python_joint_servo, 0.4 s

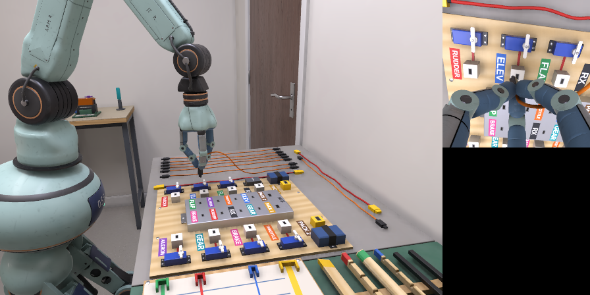R joints 20 12 123 5 37 0, 357 -132 99, 1 0 -100, 92 -40 1, 1, tips 0 -8 147, 8 3 147, -7 5 147. Torso joints 270. Base. Camera 302 -831 367, 15 94 -31, 98 -17 -4
arm.servo_j([0.343, 0.218, 2.140, 0.079, 0.643, 0.003])
arm.gripper.move(0.001)
arm.move_thumb(0.000, -0.008, 0.147)
arm.move_index(0.008, 0.003, 0.147)
arm.move_middle(-0.007, 0.005, 0.147)
torso.move(0.270)
base.move(0.000, 0.000, 0.000)

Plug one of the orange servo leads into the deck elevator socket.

arm.servo_j([0.379, 0.296, 2.100, 0.085, 0.611, 0.033])
arm.gripper.move(0.000)
arm.move_thumb(0.000, -0.006, 0.146)
arm.move_index(0.006, 0.004, 0.146)
arm.move_middle(-0.006, 0.004, 0.147)
